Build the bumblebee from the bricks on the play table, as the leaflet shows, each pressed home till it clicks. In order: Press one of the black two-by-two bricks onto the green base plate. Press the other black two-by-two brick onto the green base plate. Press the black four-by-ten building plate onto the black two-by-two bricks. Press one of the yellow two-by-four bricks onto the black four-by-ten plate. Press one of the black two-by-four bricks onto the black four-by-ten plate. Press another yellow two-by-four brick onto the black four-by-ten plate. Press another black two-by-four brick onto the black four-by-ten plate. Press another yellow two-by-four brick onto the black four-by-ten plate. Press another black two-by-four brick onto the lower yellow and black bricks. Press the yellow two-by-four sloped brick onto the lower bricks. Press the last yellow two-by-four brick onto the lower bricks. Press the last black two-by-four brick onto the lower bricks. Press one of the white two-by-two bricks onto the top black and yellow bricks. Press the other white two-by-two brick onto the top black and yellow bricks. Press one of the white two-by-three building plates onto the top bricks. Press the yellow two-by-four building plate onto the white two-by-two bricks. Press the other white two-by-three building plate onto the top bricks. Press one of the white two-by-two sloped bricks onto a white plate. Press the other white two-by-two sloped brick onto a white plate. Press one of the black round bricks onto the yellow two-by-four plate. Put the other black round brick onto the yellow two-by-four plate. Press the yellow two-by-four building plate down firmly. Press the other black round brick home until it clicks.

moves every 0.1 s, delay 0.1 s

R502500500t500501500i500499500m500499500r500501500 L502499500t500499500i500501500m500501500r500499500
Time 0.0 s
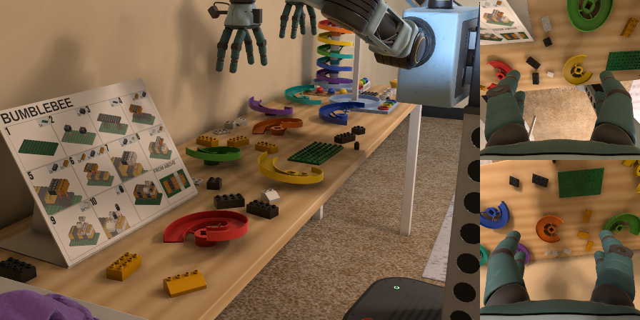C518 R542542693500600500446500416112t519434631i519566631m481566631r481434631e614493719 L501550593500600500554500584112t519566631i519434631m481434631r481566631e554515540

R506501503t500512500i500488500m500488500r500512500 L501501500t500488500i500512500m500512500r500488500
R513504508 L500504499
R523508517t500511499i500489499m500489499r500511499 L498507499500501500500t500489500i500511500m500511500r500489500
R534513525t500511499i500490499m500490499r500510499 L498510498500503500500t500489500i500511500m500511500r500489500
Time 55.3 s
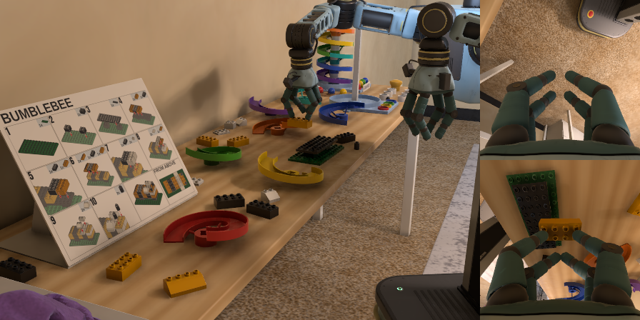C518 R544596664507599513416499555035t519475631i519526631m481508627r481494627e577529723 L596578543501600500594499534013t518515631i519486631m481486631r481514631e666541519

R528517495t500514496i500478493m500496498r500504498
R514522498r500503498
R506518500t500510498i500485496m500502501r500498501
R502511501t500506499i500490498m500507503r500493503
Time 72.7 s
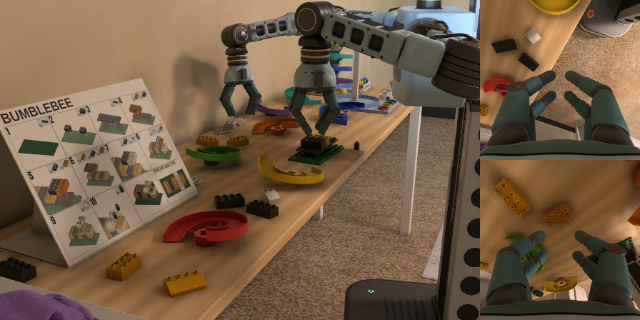C518 R500598680507598482593499536041t519471631i519529631m481528631r481472631e564536725 L539578552501600500600499508013t518515631i519486631m481486631r481514631e600542511

R502505496500481500500
R502507498500477501500
R502508499500476501500
R502508500500479501500
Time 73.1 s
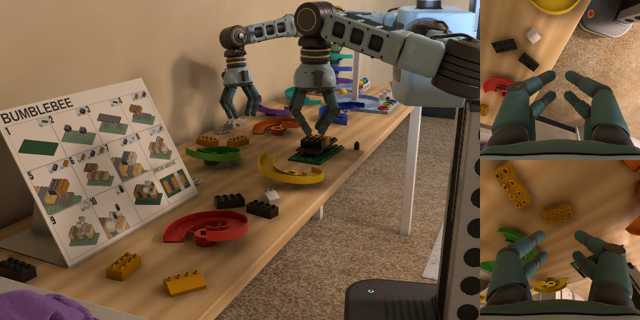C518 R500600679511598484585499553041t519471631i519529631m481528631r481472631e562538722 L539578552501600500600499508013t518515631i519486631m481486631r481514631e600542511

R502509500500485501500
R501510501500492500500
R501508501
hold
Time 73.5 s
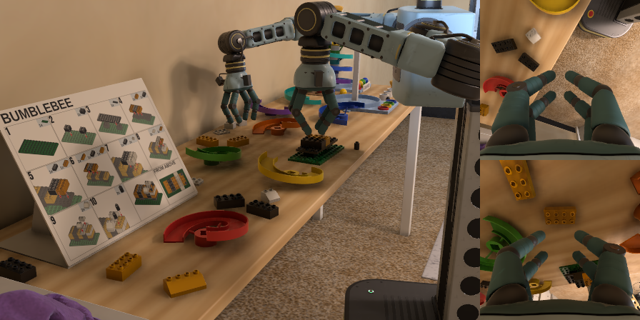C518 R501603679513598487572500570041t519471631i519529631m481528631r481472631e562539720 L539578552501600500600499508013t518515631i519486631m481486631r481514631e600542511

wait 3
R501499501
hold
hold
R501507501
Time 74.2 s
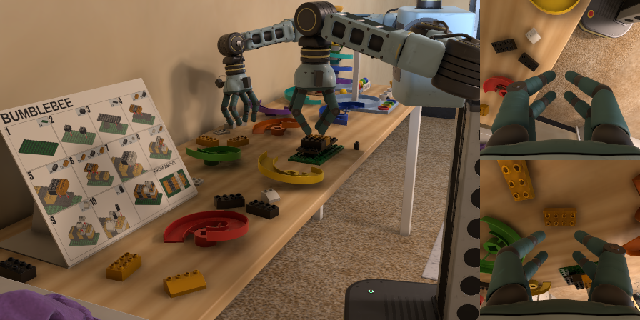C518 R501604679513598487572500570041t519471631i519529631m481528631r481472631e561540720 L539578552501600500600499508013t518515631i519486631m481486631r481514631e600542511

R501514501
R501521501499499501500
R501522501
R501520502
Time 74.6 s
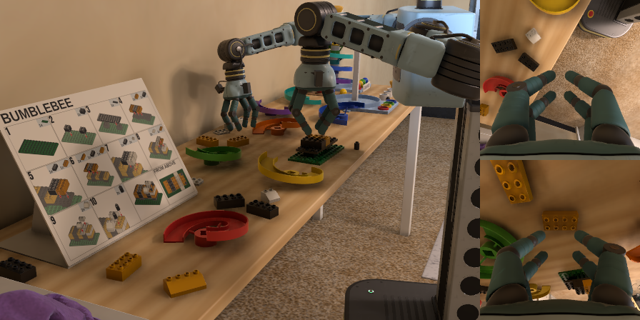C518 R500610679513598486571500570041t519471631i519529631m481528631r481472631e561542720 L539578552501600500600499508013t518515631i519486631m481486631r481514631e600542511

R501516501
R501511501
R501507500
R501503501
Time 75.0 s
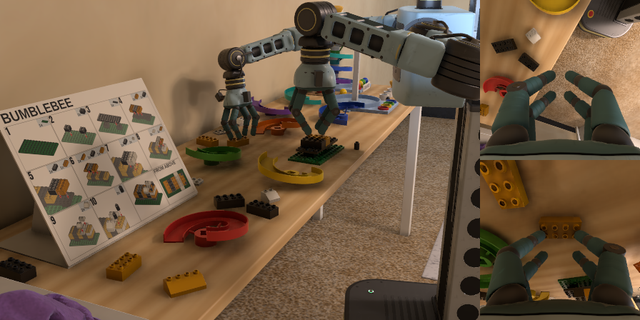C518 R500615679513598486571501570041t519471631i519529631m481528631r481472631e561545719 L539578552501600500600499508013t518515631i519486631m481486631r481514631e600542511

hold
hold
Rt500506500i500495500m500495500r500505500
hold
Rt500506500m500495500r500505500
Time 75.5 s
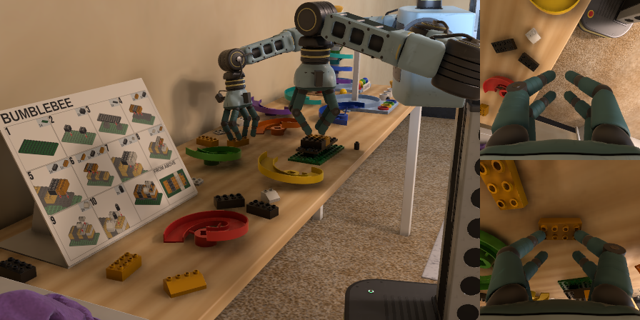C518 R500616679513598486571501570040t519472631i519528631m481528631r481472631e561546719 L539578552501600500600499508013t518515631i519486631m481486631r481514631e600542511

Rt500501500i500495500m500495500r500505500
Rt500505499i500494499m500495499r500505499
Rt500510497i500486496m500488496r500512496
Rt500516495i500478493m500482493r500518493
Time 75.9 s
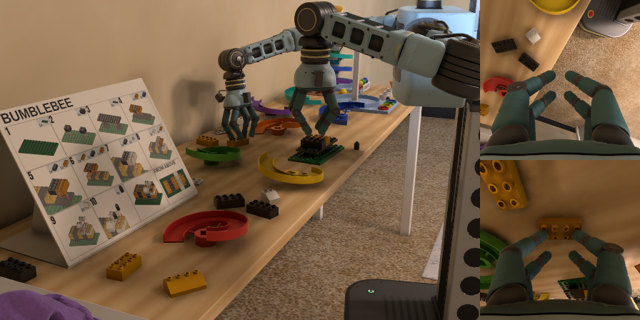C518 R500616679513598486571501570036t519474632i519526631m481521631r481479631e561546719 L539578552501600500600499508013t518515631i519486631m481486631r481514631e600542511

Rt500516494i500477492m500484493r500516493
Rm500491496r500509496
Rm500497499r500503499
hold
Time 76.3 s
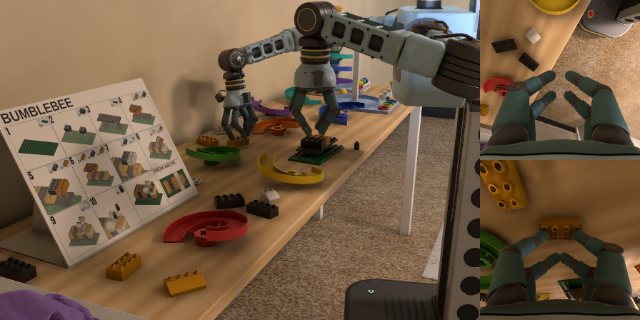C518 R500616679513598486571501570034t519475631i519526631m481507625r481494625e561546719 L539578552501600500600499508013t518515631i519486631m481486631r481514631e600542511

hold
R502493500
R502484500500501500500
R503472499500503500500t500513496i500481494m500501500r500499500
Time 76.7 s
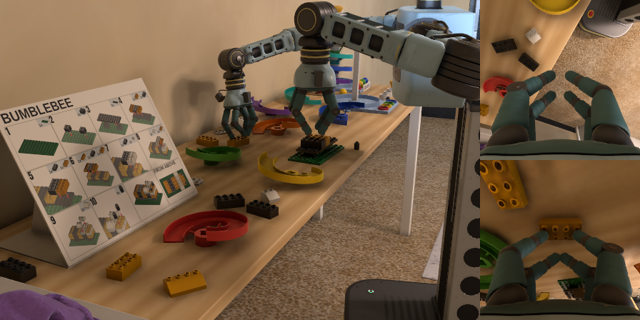C518 R500615679513598486571501570034t519476631i519526631m481507626r481493626e561545719 L539578552501600500600499508013t518515631i519486631m481486631r481514631e600542511

R507464495500507500500t500509498i500487497m500506503r500494503
R518461485500516500500t500507498i500490497m500508503r500492503
R530463475500526500500t500508498i500488497m500506502r500494502
R541469466501535500500t500509498i500486496m500501500r500499500
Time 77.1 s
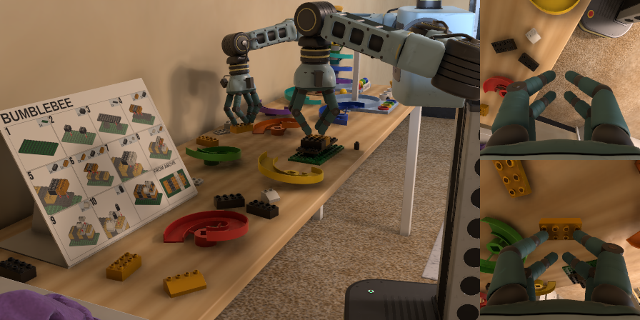C518 R504603676510598485579501561035t519476631i519527631m481512628r481488628e563540723 L539578552501600500600499508013t518515631i519486631m481486631r481514631e600542511

R547475460501541500500t500511497i500484495m500496498r500504498e511476516
R550481456501543499500t500512497i500481495m500494498r500506498e508475508
R552485455500544499500t500513496i500479493m500493497r500507497
R552488454500544499500t500515495i500477492m500493497r500507497
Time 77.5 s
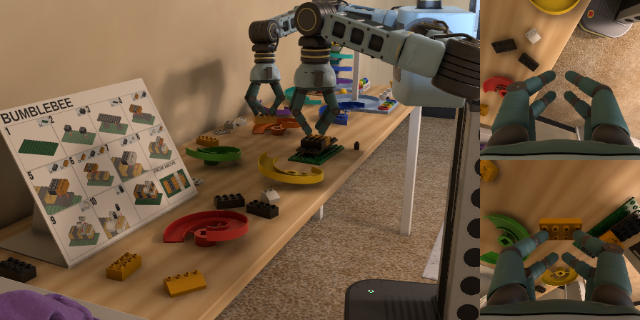C518 R518595664503599484597501522034t519476631i519527631m481510627r481490627e567531730 L539578552501600500600499508013t518515631i519486631m481486631r481514631e600542511

R552490455500543499500
R550496457500538498500m500497499r500503499
R545502461500532498500
R534514471500521499500
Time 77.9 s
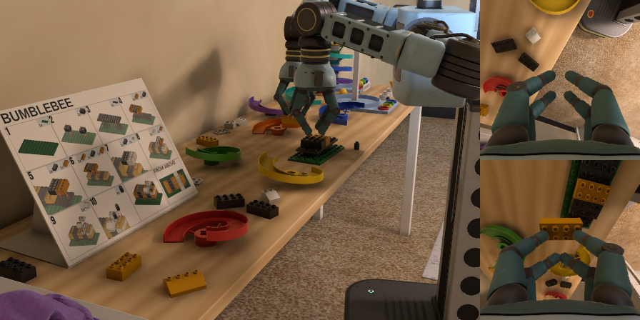C518 R538591646494599486594501466034t519476631i519527631m481507626r481493626e567523726 L539578552501600500600499508013t518515631i519486631m481486631r481514631e600542511

R521523482500512499500
R511525492499505499500
R505520498t500513497i500479494m500499500r500501500
R502511500t500512497i500481495m500501501r500499501
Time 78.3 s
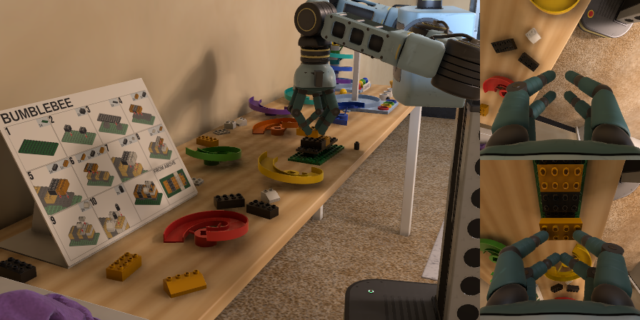C518 R545598640493599487588500452034t519476631i519527631m481507626r481493626e564522719 L539578552501600500600499508013t518515631i519486631m481486631r481514631e600542511

Rt500507499i500488497m500507503r500493503
Ri500489497m500508502r500492502
hold
Rm500503501r500497501
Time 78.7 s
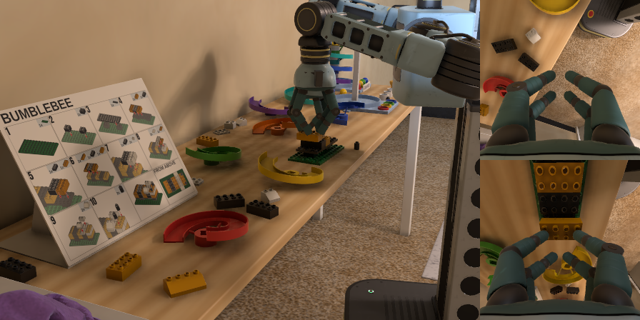C518 R545601640493599487588499452034t519476631i519527631m481513628r481487628e563524719 L539578552501600500600499508013t518515631i519486631m481486631r481514631e600542511

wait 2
R501502501499500501500
R501505502498500502500
R501509503498500502500
R500511503499500502500
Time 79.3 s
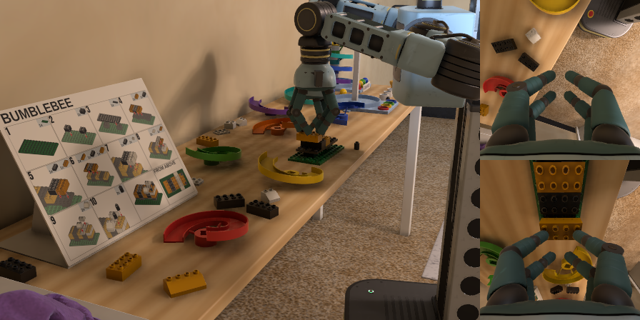C518 R545601640492599486588500452034t519476631i519527631m481515629r481485629e563524720 L539578552501600500600499508013t518515631i519486631m481486631r481514631e600542511

R501511503
R502510503
R503508502
R502506502
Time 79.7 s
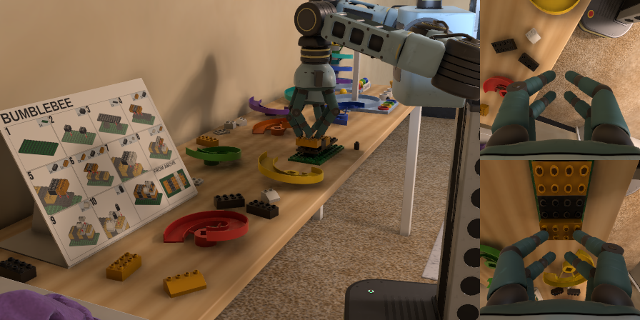C518 R545605641491598485588501452034t519476631i519527631m481515629r481485629e563526720 L539578552501600500600499508013t518515631i519486631m481486631r481514631e600542511

R501505501t500504498i500492498m500503500r500497500
R501505501t500500499i500497499m500508501r500491501
R501506501t500497500i500500499m500512502r500488502
R501507501t500497501i500501500r500490502
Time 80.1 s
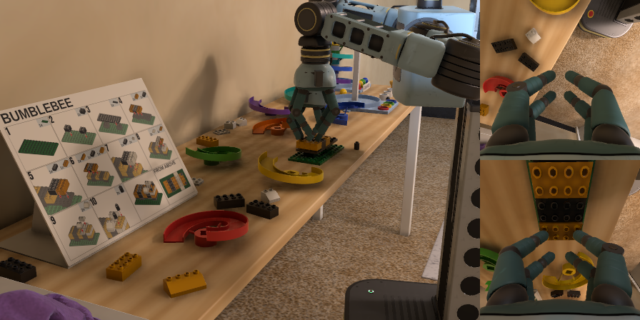C518 R545607641491598485588501452035t519476630i519527631m481517629r481483629e563527720 L539578552501600500600499508013t518515631i519486631m481486631r481514631e600542511

R500508501t500497501
R500510501t500496501
R501511501
R501513502t500496501i500502502e499503499
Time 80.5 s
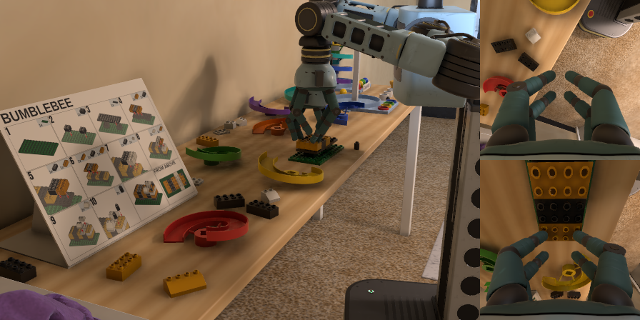C518 R545608641491598485588501452035t519475630i519526630m481526631r481473631e563527720 L539578552501600500600499508013t518515631i519486631m481486631r481514631e599541511

R500513502t500495501
R500514502t500495502
Ri500503503
R500514503i500504503
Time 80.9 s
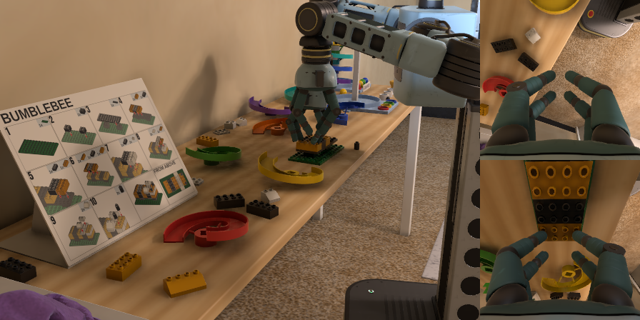C518 R545608641491599486588501452036t519474630i519525630m481527631r481473631e563527719 L539578552501600500600499508013t518515631i519486631m481486631r481514631e599542511

Rt500495502
R500514503498500501500i500505503
Rt500495502
Ri500506503
R499512503i500507504 L498500501500499500500t500505500i500494500m500494500r500506500
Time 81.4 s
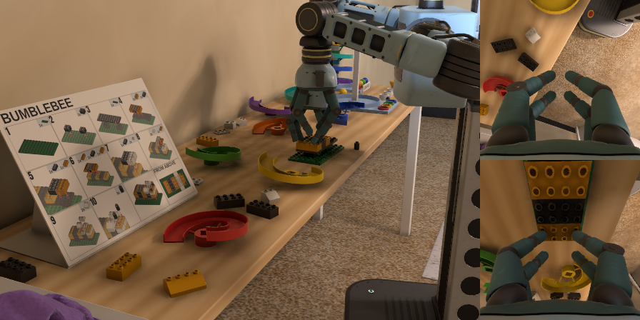C518 R546608641491599486587501452035t518473630i519525630m481527631r481473631e563527719 L539578552501600500600499508013t518515631i519486631m481486631r481514631e599542511

R499501502 L494504501499496500500t500514500i500486500m500485500r500514500
R499488502t500495502i500508504 L489508501499490500500
R499474503i500508503 L486510501498481499500i500491500
R502461505499502501500t500501500i500505501 L487510500498473499500
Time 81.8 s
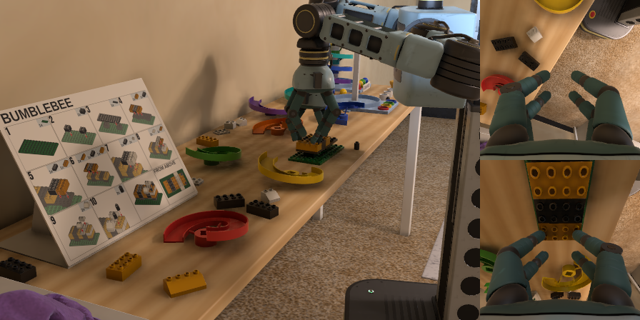C518 R545607641491599486587501451042t518470632i519528633m481527631r481473631e563526720 L537579552501600499599499513034t518526631i519476631m481475631r481525632e598542511

R507456517500506500500t500503499i500498498 L489509500498466500500
R512457531501511499500i500496497 L490509500497462500500
R515465548501518498500t500502499i500496498 L489509500497459499500
R519473561502523498500e541484547 L488509501497459498500
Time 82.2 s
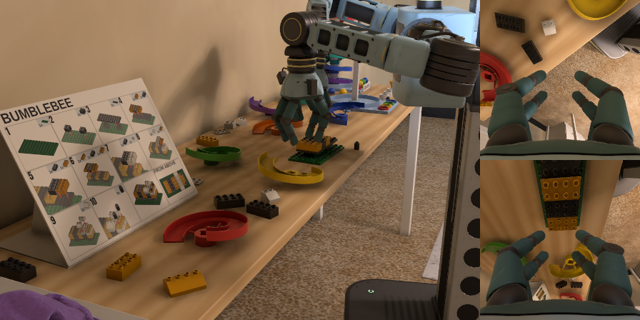C518 R546593646490598486584501446042t518471632i519530632m481527631r481473631e568520727 L532583551503600497587499549041t518529631i519472631m481471631r481528631e593540512

R521481568503526497500 L488510500497458498500
R523486571503528496500 L488510500497458498500
R523490571503528496500 L488510499498458498500
R523492572503529496500 L488509499498459498500
